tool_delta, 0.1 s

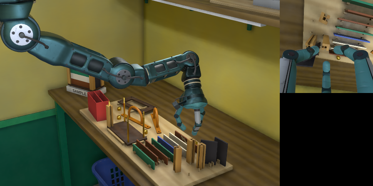R 185 646 1188, 0 100 0, -22 0 97, 39, tips 0 -28 153, 24 14 152, -24 14 152. Base. Camera 813, 0 39 92, 100 1 0

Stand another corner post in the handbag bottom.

R500500518t500500500i500500500m500500500
